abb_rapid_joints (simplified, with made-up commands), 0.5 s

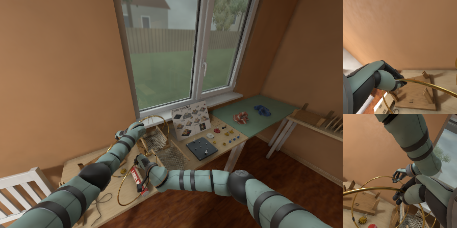R joints 57 11 -82 77 -19 -40 125, 475 186 1031, 33 59 -74, 72 35 60, 0, tips 11 50 98, 17 35 102, 4 33 102. L joints 57 11 -17 36 5 -102 136, 643 312 1033, 25 24 -94, -12 -95 -27, 0, tips 10 -43 102, 18 -40 104, 3 -44 106. Torso joints 426. Base. Head 0 32. Camera 87 1 1580, 84 0 -54, 0 -100 0
T_ROB_R: MoveAbsJ [57.1,10.9,-82.2,76.7,-18.9,-40.0,125.1], v10, fine, tool0;
T_ROB_R: g_MoveTo 0.0;
T_ROB_R: Set_thumb [10.9,49.8,98.4];
T_ROB_R: Set_index [17.0,34.6,101.9];
T_ROB_R: Set_middle [3.9,33.0,101.6];
T_ROB_L: MoveAbsJ [56.9,11.0,-17.2,35.6,4.7,-101.7,136.3], v10, fine, tool0;
T_ROB_L: g_MoveTo 0.0;
T_ROB_L: Set_thumb [9.5,-42.6,102.3];
T_ROB_L: Set_index [18.0,-39.6,104.3];
T_ROB_L: Set_middle [2.8,-44.4,106.0];
Set_torso [426.1];
Set_base [0.0,0.0,0.0];
Set_head [0.0,32.0];

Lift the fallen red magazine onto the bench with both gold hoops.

T_ROB_R: Set_thumb [15.7,60.1,92.3];
T_ROB_R: Set_index [16.3,25.5,97.4];
T_ROB_R: Set_middle [4.5,30.6,100.3];
T_ROB_L: MoveAbsJ [55.7,12.0,-19.9,36.9,2.7,-98.4,135.2], v30, fine, tool0;
T_ROB_L: Set_thumb [9.6,-52.6,98.3];
T_ROB_L: Set_index [17.2,-34.6,101.8];
T_ROB_L: Set_middle [3.9,-35.8,101.4];
Set_base [0.2,0.2,0.0];
Set_head [0.1,32.1];
